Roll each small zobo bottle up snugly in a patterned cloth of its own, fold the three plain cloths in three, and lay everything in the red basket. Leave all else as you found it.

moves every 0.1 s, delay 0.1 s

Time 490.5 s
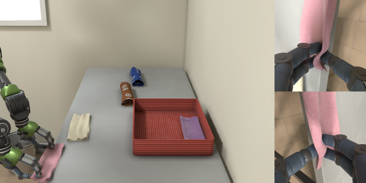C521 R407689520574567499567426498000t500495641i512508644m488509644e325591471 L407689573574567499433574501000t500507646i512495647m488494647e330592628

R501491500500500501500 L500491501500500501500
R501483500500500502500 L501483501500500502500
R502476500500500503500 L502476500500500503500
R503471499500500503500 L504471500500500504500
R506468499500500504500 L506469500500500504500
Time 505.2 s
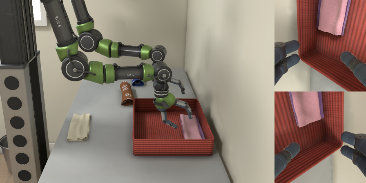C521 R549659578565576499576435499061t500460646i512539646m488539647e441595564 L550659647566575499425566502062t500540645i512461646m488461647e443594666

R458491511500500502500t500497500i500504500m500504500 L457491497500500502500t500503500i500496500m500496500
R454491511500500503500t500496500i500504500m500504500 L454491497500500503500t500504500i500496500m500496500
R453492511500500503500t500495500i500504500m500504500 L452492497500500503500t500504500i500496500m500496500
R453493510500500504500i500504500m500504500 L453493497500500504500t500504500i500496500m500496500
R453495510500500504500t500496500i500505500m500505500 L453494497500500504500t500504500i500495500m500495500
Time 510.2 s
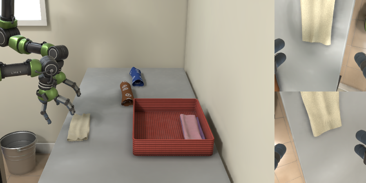C521 R416663595542591499591458498103t500439646i512559647m488559647e332594558 L414663648542591499409542502103t500561646i512440647m488441647e332594690

R497539500 L494538500
R499539500 L497538500
R500538500 L499538500
R500534500 L499534500
R499528500 L499529500
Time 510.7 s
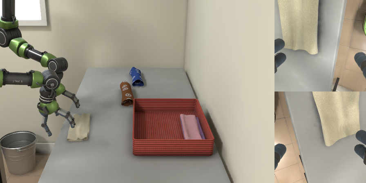C521 R416680595541591499591459498103t500439646i512559647m488559647e335595559 L412680648541591499409541502103t500561646i512440647m488441647e334595689

R499518500 L499518500
hold
L499503500
hold
hold
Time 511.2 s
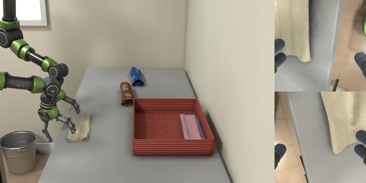C521 R416686595541591499591459498103t500439646i512559647m488559647e337595560 L412686648541591499409541502103t500561646i512440647m488441647e336595688

hold
R499502500 L500502500
R499505500 L500505500
R499508500 L500508500
R499510499 L500510500
R499511499 L500511500
R500511500 L500511500
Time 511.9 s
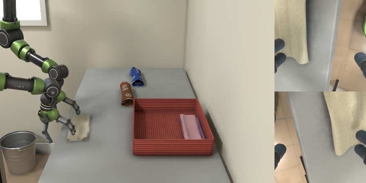C521 R415689595541591499591459498103t500439646i512559647m488559647e337596561 L412689648541591499409541502103t500561646i512440647m488441647e337595687

R500511500 L500511500
R500511500 L499511500
R499510500 L499510500
R499509500t500502500i500498500m500498500 L499509500t500498500i500502500m500502500
R497506500500500498500t500505501i500496501m500497501 L498506500500500498500t500495501i500504501m500503501
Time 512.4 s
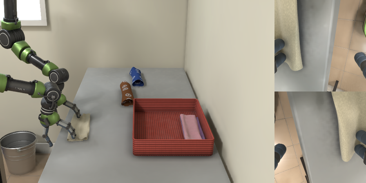C521 R416693595541591499591459498103t500439646i512559647m488559647e339596562 L412693648541591499409541502103t500561646i512440647m488441647e339596686

R496504500500500497500t500502500i500497500m500498500 L497504500500500497500t500497500i500503500m500502500
R494503500500500495500t500504500i500496500m500497500 L495503500500500495500t500496500i500504500m500503500
R493502500500500495500t500512501i500489501m500489501 L495502500500500495500t500488501i500511501m500511501
R493502500500500495500t500503499i500495500m500495500 L494502501500500495500t500497500i500505500m500505500
R493501500500500495500t500502499i500495500m500495500 L494502501500500495500t500497499i500505500m500505500
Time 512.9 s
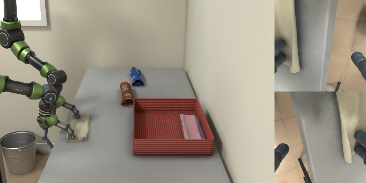C521 R414695595546589499589454498094t500446646i512556647m488558647e338595560 L412695648546589499411546502094t500554646i512443647m488442647e338595688

R493502499500499495500t500499499i500496500m500496500 L494502501500500495500i500504500m500504500
R493501500500500495500t500503500i500495500m500495500 L495502501500500495500t500497499i500505500m500505500
R493501500500500494500i500495500m500495500 L495501500500500495500i500505500m500505500
R493501500500500494500t500505500i500495500m500495500 L495501500499500494500t500496500i500506500m500505500
R494501500500500494500i500495500m500495500 L495501500499500494500i500506500m500506500
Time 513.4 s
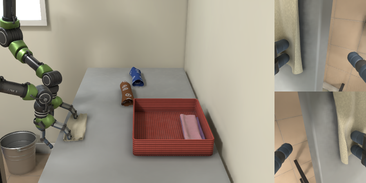C521 R412695595551586499586449498086t500449646i512552647m488553647e334595557 L410695648552586499414552502087t500550645i512447646m488446646e335595691

R494500500500500494500t500504500i500495500m500494500 L495501500500500494500t500495500i500506500m500506500
R493500500500500495500t500504500i500495500m500494500 L495500501500500495500i500506500m500506500
R493500500500500495500t500505500i500495500m500494500 L495500500500500495500t500495500i500506500m500506500
R494500500500500494500i500495500m500494500 L496500500500500494500i500506500m500506500
R494500500500500494500t500505500i500495500m500494500 L495500500500500494500t500495500i500506500m500506500
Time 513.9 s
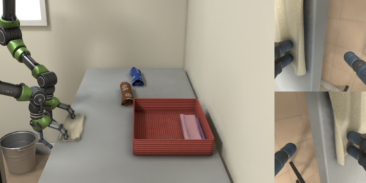C521 R410695595559581499581441498073t500456646i512546646m488547646e332594554 L408695648559581499419559501074t500544645i512454646m488453646e333594694

R494500500500500494500i500495500m500495500 L495500500500500494500i500506500m500506500
R494500501500500494500t500505500i500495500m500495500 L495500500499500494500t500495500m500506500
R494500501500500494500i500495500m500495500 L495500500499500494500i500505500m500505500
R493500500500499495500t500505500i500495500m500495500 L495500500500500495500t500495500i500505500m500505500
R493499500500499495500i500495500m500495500 L495499501500500495500i500505500m500505500
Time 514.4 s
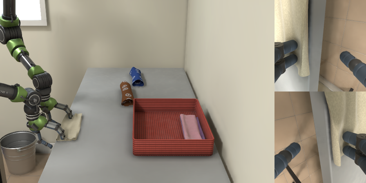C521 R408695595565576499576435498061t500462646i512540646m488541646e331593549 L407695648566576499424566501061t500538645i512459646m488459646e333593698

R493499500500500494500t500505500i500495500m500495500 L495499501500500495500t500495500i500505500m500505500
R494499500500500494500i500495500m500495500 L495499500500500494500i500505500m500505500
R494499500500500494500t500505500i500495500m500495500 L495499500500501494500t500495500i500505500m500505500
R493499500500500494500i500495500m500495500 L495499500500501494500t500497500i500505500m500505500
R494499500500500495500t500505500i500495500m500495500 L495499500500500495500t500495500i500505500m500505500
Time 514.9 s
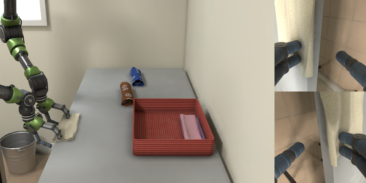C521 R405695595571570499570429498049t500468646i512534647m488535646e331592545 L405695648571570499430571501050t500532645i512465646m488464646e333592702

R495499500500500496500i500495500m500495500 L497499500500500496500i500505500m500505500
R498498500t500505500i500495500m500495500 L498498500t500495500i500505500m500505500
R499497500i500495500m500495500 Li500505500m500505500
R500497500t500505500i500495500m500495500 L500497500t500495500i500505500m500508500
R500497500i500495500m500495500 L501497500i500505500m500505500
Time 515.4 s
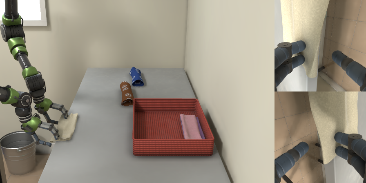C521 R404694595575566499566425498037t500475646i512528647m488529647e332591542 L404694648575567499433575502038t500525645i512471646m488470646e334591704

R501497500t500505500i500495500m500495500 L501497500t500495500i500505500m500505500
R501497500i500495500m500495500 L501497500i500505500m500505500
R502497500t500505500i500494500m500495500 L501497500t500495500i500505500m500505500
R502497500i500494500m500495500 L502496500t500497500i500505500m500505500
R502496500t500505500i500494500m500495500 L502496500t500495500i500505500m500506500
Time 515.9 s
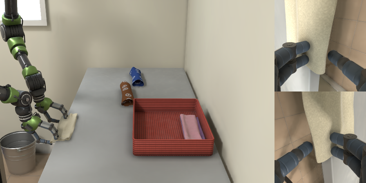C521 R404693595575566499566425498024t500481646i512522647m488522647e331591542 L404693648575567499433575502025t500519645i512477647m488477647e334591704

R502496500i500494500m500495500 L503496500i500505500m500506500
R502496500t500505500i500494500m500495500 L503496500t500495500i500505500m500506500
R502495500i500494500m500495500 L503495500i500505500m500506500
R502495500t500506500i500493499m500495500 L502495500t500495500i500505500m500506500
R503495500t500506500i500493499m500495500 L502495500t500495500i500505500m500506499
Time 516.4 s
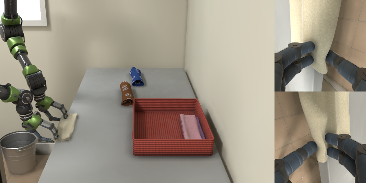C521 R405691595575566499566425498010t500487646i512514647m488515647e330591542 L406691648575567499433575502012t500513645i512484647m488484647e333591704

R503495500t500506500i500494500m500495500 L502495500t500495500i500505500m500506499
R502496500t500506500i500495500m500495500 Lt500495500i500505500m500506500
R501497500t500507499i500494499m500494499 L501497500t500495500i500505500m500505500
R500498500t500507499i500493499m500494499 Lt500494500i500506500m500506500
Rt500503498i500492499m500493499 L500498500t500493499i500507499m500507499
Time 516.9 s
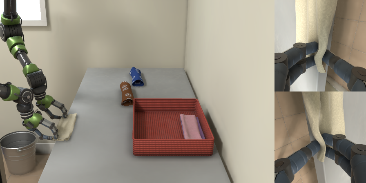C521 R406689595575567499566425498000t500492647i512509648m488511647e330590542 L406690648575567499433575502001t500508646i512490647m488490648e332591704

Ri500497498m500493499 Lt500498499i500508499m500508499
Rm500492499 Lt500493497i500506497m500506497
Ri500498498m500492499 Lt500482491i500514493m500515493
Rt500510496i500492497m500493497 Lt500472484i500521489m500522489
Rt500520489i500483493m500486492 Lt500468480i500525487m500526486
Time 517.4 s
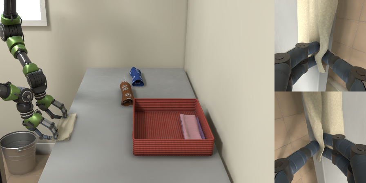C521 R406689595575566499566425498000t500491647i512508647m488507648e329590542 L406689648575567499433575502000t500508647i512492648m488492648e332591705

Rt500529482i500476488m500479487 Lt500470480
Rt500531480i500475487m500477486
Rt500530481m500477487 Lt500471481
R500500499
Rt500529482
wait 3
R498498499499500501500 L499498501500500501500
R496495499499500502500 L497496501500500502500
R493490499500500504500 L494491501500500504500
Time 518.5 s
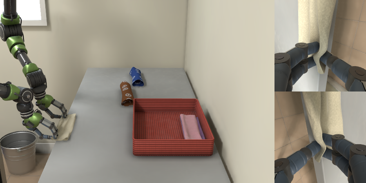C521 R406689595575566499566425498000t500493646i512507647m488506647e329590542 L406689648575567498433575502000t500505646i512492648m488492648e332591705

R491487500500500506500 L491488501500500505500
R490484500500500507500 L489485502500500507500i500525487
R490483500500500508500 L489484501500500508500
R490483499500500509500 L490483501500499509500
R491484499500501509500 L491484501500500509500
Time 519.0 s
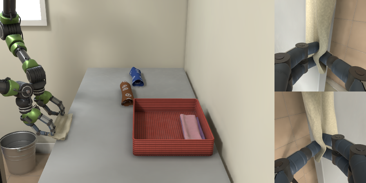C521 R403685595570571499571430499000t500493646i512507647m488506647e327589540 L403685648570571498429570501000t500505646i512492647m488492648e329590707

R492485499500501509500 L492485501501500509500
R492486499500500509500 L493486501501500509500
R493488499500500509500 L494488501501500509500
R494489500500500509500 L495489501500500509500
R496491500500500509500 L496491501500500510500
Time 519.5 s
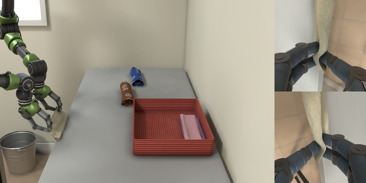C521 R400679595561579499579439498000t500492646i512507647m488506647e324588540 L400679648561579498421561501000t500504646i512492648m488492648e327589707

R497493500500500509500 L498492501500500510500
R498494499500500509500 L499494501500500510500
R499495499500500509500 L499496500500500509500
R500496499500500510500 L500497500501500509500
R501497499500500510500 L500497501501500509500
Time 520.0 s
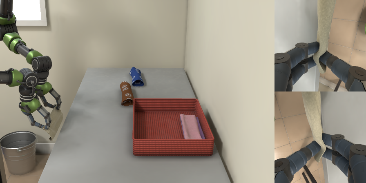C521 R398676595550587499587450498000t500492646i512507647m488506647e323589544 L399676648550587498413550501000t500504646i512492648m488492648e325590702

R501498500500500510500 L500498501501500509500
R501499499500500509500 L501499501500500509500
R502501499500500509500 L502501501501500510500
R503503499500500509500 L504503501501500510500
R506505499500500509500 L506505501501500509500
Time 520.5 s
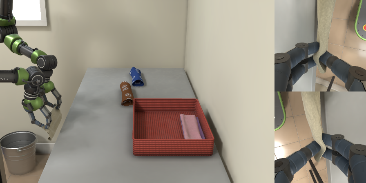C521 R398675595538592499592462498000t500492646i512507647m488506647e325591549 L398676648539592498408539502000t500504645i512492648m488492648e327591697

R507506499500500508500 L506506501500500508500
R506506499500500507500 L506506500500500506500
R505505499 L504505501500500505500
R503504499500500503500
L501502501
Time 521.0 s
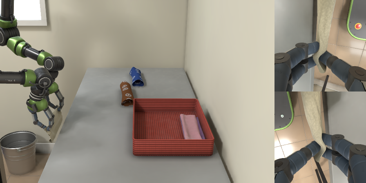C521 R400678595529596499596471498000t500492646i512507647m488506647e329593555 L401678648529596499404529502000t500504645i512492648m488492648e331594692

hold
hold
hold
R502500499499500501500 L502500501501500501500
R505500499499500502500 L504500501501500502500
R509501499500500504500 L508501500501500504500
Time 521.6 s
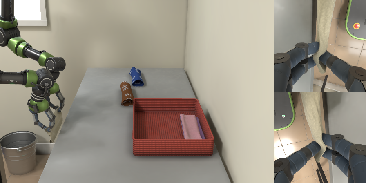C521 R401678595527596500596473498000t500492646i512507647m488506647e330594556 L401678648528596499404528502000t500504645i512492648m488492648e332594691

R513502499500500505500 L512502500500500505500
R516504499500500506500 L514504500500500506500
R518504499500500507500 L516504501500499507500
R519504499500500507500 L517504501500500507500
R520504499500500507500 L518504500501500507500
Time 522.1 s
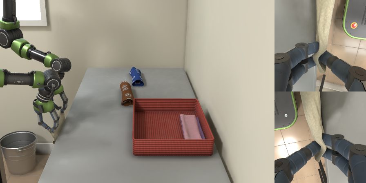C521 R406679595521598499598479498000t500492646i512507647m488506647e336595561 L405679648521598499402521502000t500504645i512492648m488492648e338595686

R519505498500500506500 L518505500501500506500
R519505498500500506500 L518506500501500506500
R519506498500500506500 L517506501500500506500
R519507499500500506500 L517507500500500506500
R518508499500500506500 L517508501500500506500
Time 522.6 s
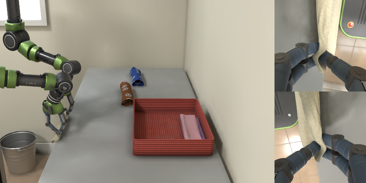C521 R413682595512599500599488498000t500492646i512507647m488506647e347597566 L412682648513599499401513502000t500504645i512492648m488492648e348597681

R517509499500500506500 L516509500501500506500
R514508499 L513508501501500506500
R511507499499500504500t500529482i500477488m500478488 L510507501t500472482m500524487
R509505499t500522487i500483491m500484491 L508505501t500480488i500519491m500518491
R508503499t500508495i500494497m500495497 L508503500500500501500t500494496i500508496m500508496
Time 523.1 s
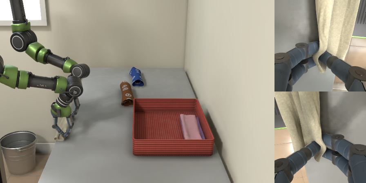C521 R419685595505600500600495498000t500492646i512507647m488506647e358597570 L418685648505600500400505502000t500504645i512492648m488492648e358597676

R507502498t500495499i500505499m500506499 L507502501t500508500i500496499m500496499
R506501499t500496500i500504500m500504500 L506501501t500505500i500499499m500499499
R506500499t500491501i500509500m500510501 L506500500t500512500i500492499m500492499
R506499500t500494501i500506501m500506501 L506499500t500507501i500496500m500496500
R506499500t500493500i500507500m500507500 L505499500t500508500i500492500m500492500
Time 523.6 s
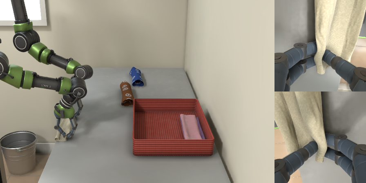C521 R422686595503600499600497498006t500488645i512511647m488511646e362596571 L421686648504600500400504502004t500511645i512490646m488490647e362597675

R505499500t500497500i500503500m500503500 L505500500t500503500i500496500m500496500
R505500500t500495500i500505500m500505500 L505500500t500505500i500494500m500494500
R506500500 L506499499
R506500500t500495500i500505500m500505500 L506499499t500505500i500495500m500495500
R506499500 L506499500i500496500m500496500
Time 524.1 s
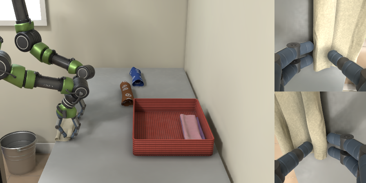C521 R425686594503600499600497498021t500480646i512518647m488518647e364596572 L423686648503600500400503502021t500520646i512482646m488482647e364596674

R506499500t500496500i500505500m500505500 L506500500t500505500i500495500m500495500
R506499500 L506500500
R506499500t500495500i500505500m500505500 L506500500t500505500i500495500m500495500
R506500500t500497500m500503500 L507499500
R507500500t500495500i500505500m500505500 L507499500t500504500i500495500m500495500
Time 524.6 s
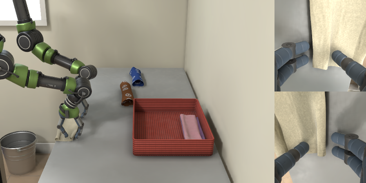C521 R428686594503600499600497498034t500474646i512525647m488525647e367596572 L426686648504600500400504502034t500527646i512475646m488475647e367596674

R507500500i500503500m500503500 L507499500t500503500
R507499500t500495500i500505500m500505500 L506500500t500504500i500495500m500495500
R507499500i500503500m500503500 L507499500
R506499499t500495500i500505500m500505500 L507499500t500505500i500495500m500495500
R507500499t500497500 L507499500
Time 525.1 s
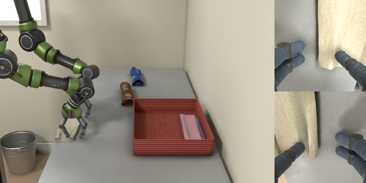C521 R431686594503600499600497498046t500468646i512531647m488531647e370595573 L429686648504600500400504502046t500532646i512469646m488469647e369595673

R507499500t500495500i500505500m500505500 L507500500t500505500i500495500m500495500
R507499500m500504500 L507500499
R505499500
hold
L500499500
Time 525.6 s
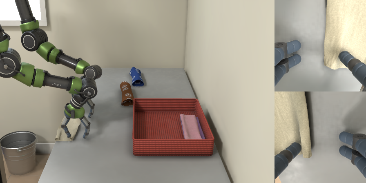C521 R434686594503600499600497498057t500462646i512536647m488536647e373595574 L432686648504600500400504502057t500537646i512463646m488464647e373595672

hold
hold
R498493500 L498493500
R496487500500500499500i500501500m500501500 L496487500t500501500i500499500m500499500
R486482500500500497500 L486482500500500497500
R473482501500500494500t500499500i500502500 L475481501500500493500t500502500
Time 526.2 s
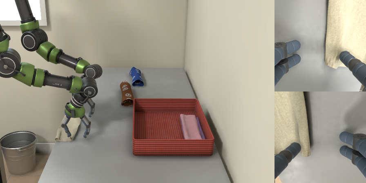C521 R434684594503600499600497498057t500462646i512536647m488537647e372595573 L432685648504600500400504502058t500538646i512463646m488463647e372595672

R462485501500500490500m500501500 L463485501500500489500i500499500m500499500
R455489502500500487500t500498500m500502500 L457489501500500487500
R454493501500500485500 L456493501499500485500i500499500m500499500
R456495501500500484500i500502500 L459496502499500484500t500501500i500498500m500498500
R463498501500500484500 L465499502499500484500
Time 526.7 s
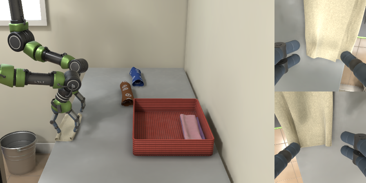C521 R421679595517599499599483498060t500461646i512538647m488538647e351597567 L420679648517599500401517502060t500539646i512462646m488462647e351597679

R469500500500500484500t500498500m500502500 L471501501499500484500t500502500i500498500m500498500
R474504500500500484500 L476503501499500484500
R477507500500500484500i500502500 L479506501499500484500t500502500i500498500m500498500
R480510500500500484500 L481510501499500484500
R482513500500500484500t500499500m500502500 L483513501499500484500m500498500
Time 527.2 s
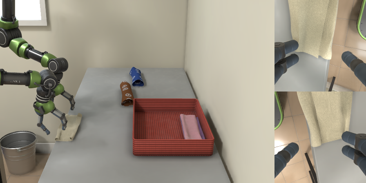C521 R409680595538593499593462498064t500459646i512540647m488540647e332594557 L409680648538592499408538502064t500541646i512460646m488460647e333594690

R485517500500500484500 L485517500499500484500t500501500
R488519500500500484500t500498500i500501500 L488520500499500485500t500501500i500499500
R492519500500500486500 L492519500500500487500
R495515500500499489500 L495516501500500490500
R498510500
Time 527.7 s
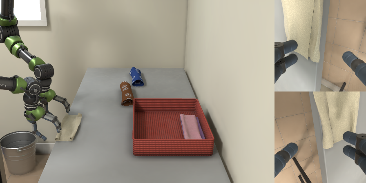C521 R403686595557582498582443499067t500457646i512541647m488542647e327591547 L404686648557582499418557501067t500542646i512459646m488459647e329591700

R499505500 L499505500
hold
hold
hold
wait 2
R500500500 L500500500500500499500
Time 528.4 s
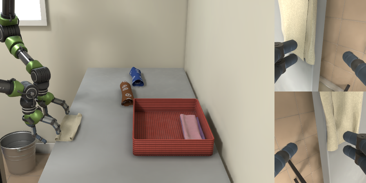C521 R403688595561579499579439499068t500457646i512541647m488542647e327591545 L403689648561579499421561501067t500543646i512459646m488458647e329591701

R501501500 L501500500
hold
hold
hold
R500503500500501499500t500501500i500499500m500499500 L500503500
R500507500500501498500 L499507500500500498500t500499500i500501500m500501500
